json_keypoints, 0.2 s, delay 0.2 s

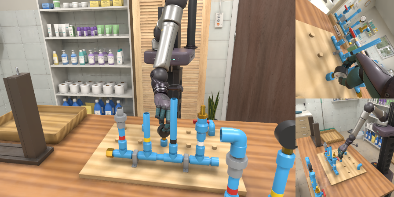R 640 183 839, 37 -8 -93, 73 65 23, 30, tips 15 24 125, 24 67 126, 6 69 125, -10 40 66, -21 39 60. Base. Camera 1358 402 1243, -87 -35 -35, -36 93 -3
{"arm": {"points": [595.4, 193.0, 950.0, 621.6, 167.3, 833.1, 657.7, 199.3, 844.7], "thumb": [15.4, 23.7, 124.7], "index": [23.5, 67.3, 125.7], "middle": [5.8, 69.2, 125.4], "ring": [-9.7, 40.0, 66.3], "little": [-21.3, 38.6, 59.9]}, "base": [0.0, 0.0, 0.000]}

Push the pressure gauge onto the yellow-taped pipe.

{"arm": {"points": [595.9, 192.8, 945.7, 627.7, 172.0, 830.7, 652.7, 194.2, 838.7], "thumb": [15.4, 31.4, 124.7], "index": [23.6, 57.8, 125.8], "middle": [5.8, 61.2, 125.4], "ring": [-9.8, 40.1, 66.0], "little": [-20.9, 39.1, 59.6]}, "base": [-0.1, 0.0, 0.000]}
